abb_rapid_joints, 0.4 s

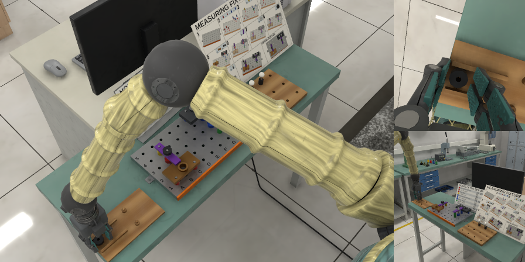R joints 117 -1 15 91 -26 -29 50, 783 -82 35, 0 1 -100, -33 -94 -1, 40. Torso joints 767. Camera 274 266 1212, 28 -54 -79, -91 -42 -3
MoveAbsJ [117.1,-0.8,14.7,91.4,-26.4,-28.8,50.2], vmax, fine, tool0;
g_MoveTo 40.4;
Set_torso [767.4];

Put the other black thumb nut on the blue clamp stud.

MoveAbsJ [117.1,-0.8,14.7,91.4,-26.4,-28.8,50.1], vmax, fine, tool0;
g_MoveTo 2.6;
